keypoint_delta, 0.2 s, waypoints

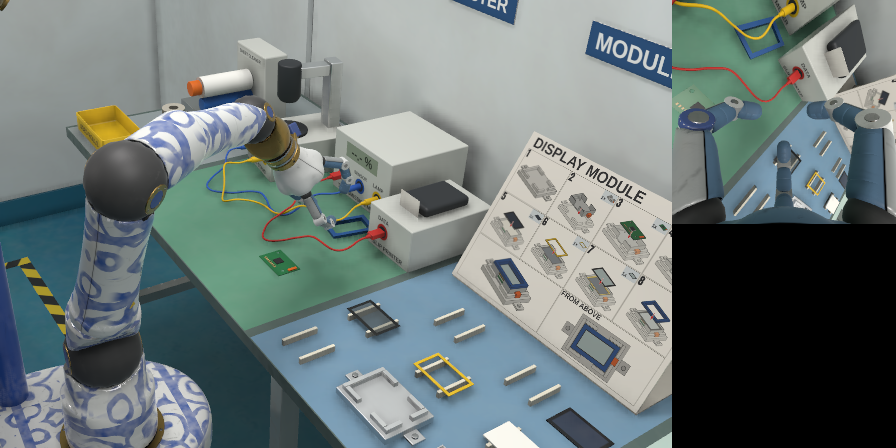R 31 706 1226, 53 77 35, 79 -29 -54, 56, tips 0 -35 137, 31 18 138, -31 18 138. Base. Camera 847, 3 52 85, 100 -6 0

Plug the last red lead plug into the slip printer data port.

R496494498486505508513495490t500490509i508504508m492504508 B500500500
